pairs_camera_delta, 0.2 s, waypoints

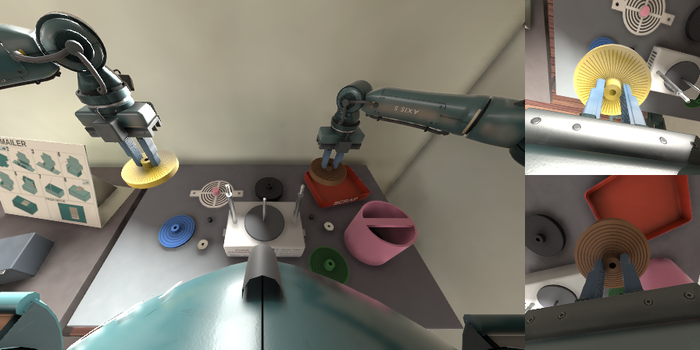R 215 -36 556, 0 70 71, 100 0 -1, 24. L -255 -33 386, 0 70 72, 100 0 0, 24. Base. Head 0 46. Camera 557, 0 -70 -72

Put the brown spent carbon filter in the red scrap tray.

R: position x=+56 y=+16 z=+72 rotation rx=+0.2 ry=+0.1 rz=-0.2 grip=-24 | L: position x=+0 y=+0 z=-1 rotation rx=+0.2 ry=+0.2 rz=-0.2 grip=-24 | base forward=+0 left=+0 turn_left=+0.0
